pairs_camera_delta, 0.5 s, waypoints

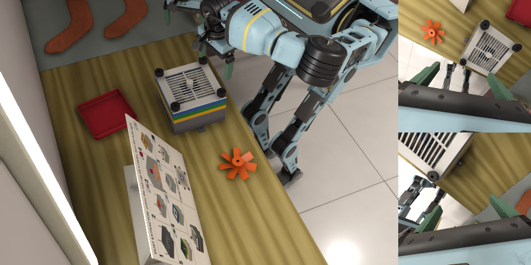R -48 -373 1530, 0 59 81, -98 -18 12, 110. L 47 -205 1322, 0 59 81, -61 -64 46, 110. Base. Camera 1240, 0 -59 -81

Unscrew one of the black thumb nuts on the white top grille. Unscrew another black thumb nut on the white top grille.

R: position x=+0 y=+0 z=+0 | L: position x=+0 y=+0 z=+0 | base forward=+17 left=-41 turn_left=+2.7
